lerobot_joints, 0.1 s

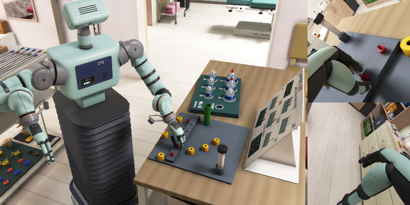R joints 14 86 11 127 100 -92 68, 428 -366 231, 0 0 -100, 100 0 0, 81, tips 13 -10 103, 18 89 104, 3 90 105. L joints 30 22 -22 112 40 -112 80, 512 172 38, 4 1 -100, -98 -17 -4, 15, tips 13 -21 105, 13 -59 106, 6 -37 62. Torso joints 239. Base. Camera 1306 -507 925, -69 48 -53, 59 81 -3
{"right_j1.pos": 13.5, "right_j2.pos": 86.2, "right_j3.pos": 10.7, "right_j4.pos": 126.7, "right_j5.pos": 100.1, "right_j6.pos": -92.0, "right_j7.pos": 68.3, "right_grip.pos": 100, "right_thumb_x.pos": 12.6, "right_thumb_y.pos": -10.3, "right_thumb_z.pos": 103.3, "right_index_x.pos": 17.8, "right_index_y.pos": 89.0, "right_index_z.pos": 104.3, "right_middle_x.pos": 3.4, "right_middle_y.pos": 89.6, "right_middle_z.pos": 105.3, "left_j1.pos": 29.7, "left_j2.pos": 22.4, "left_j3.pos": -22.3, "left_j4.pos": 111.7, "left_j5.pos": 40.3, "left_j6.pos": -112.5, "left_j7.pos": 79.7, "left_grip.pos": 18, "left_thumb_x.pos": 12.6, "left_thumb_y.pos": -20.6, "left_thumb_z.pos": 104.6, "left_index_x.pos": 12.8, "left_index_y.pos": -58.8, "left_index_z.pos": 105.5, "left_middle_x.pos": 5.7, "left_middle_y.pos": -37.1, "left_middle_z.pos": 61.9, "t1.pos": 239.4, "forward.pos": 0.0, "left.pos": 0.0, "turn_left.pos": 0.0}

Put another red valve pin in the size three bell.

{"right_j1.pos": 13.6, "right_j2.pos": 86.2, "right_j3.pos": 10.7, "right_j4.pos": 126.7, "right_j5.pos": 100.0, "right_j6.pos": -92.0, "right_j7.pos": 68.3, "right_grip.pos": 100, "right_thumb_x.pos": 12.6, "right_thumb_y.pos": -10.3, "right_thumb_z.pos": 103.3, "right_index_x.pos": 17.8, "right_index_y.pos": 89.0, "right_index_z.pos": 104.3, "right_middle_x.pos": 3.4, "right_middle_y.pos": 89.6, "right_middle_z.pos": 105.3, "left_j1.pos": 29.7, "left_j2.pos": 22.4, "left_j3.pos": -22.3, "left_j4.pos": 111.6, "left_j5.pos": 40.2, "left_j6.pos": -112.3, "left_j7.pos": 79.7, "left_grip.pos": 11, "left_thumb_x.pos": 12.6, "left_thumb_y.pos": -25.6, "left_thumb_z.pos": 104.6, "left_index_x.pos": 12.8, "left_index_y.pos": -52.8, "left_index_z.pos": 105.5, "left_middle_x.pos": 5.7, "left_middle_y.pos": -37.2, "left_middle_z.pos": 61.6, "t1.pos": 239.4, "forward.pos": 0.0, "left.pos": 0.0, "turn_left.pos": 0.0}
